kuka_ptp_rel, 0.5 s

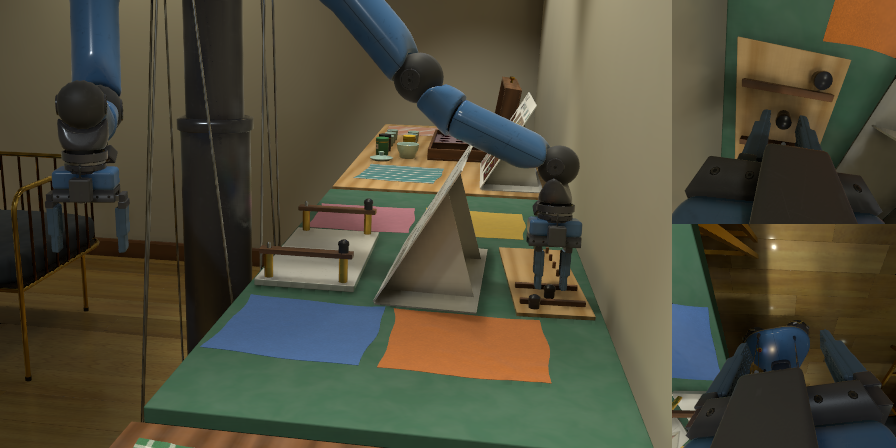R joints -9 16 89 0 -105 9, 527 -142 962, 0 0 -100, 0 -100 0, 94. L joints 61 36 33 6 -67 -73, 360 675 838, 10 -1 -100, -17 -99 0, 36. Torso joints 812. Base. Camera 1809 190 1338, -97 5 -26, 5 100 2

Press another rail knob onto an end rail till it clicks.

L: PTP_REL {A1 -0.02, A2 2.43, A3 -6.61, A4 0.20, A5 4.16, A6 -0.45}
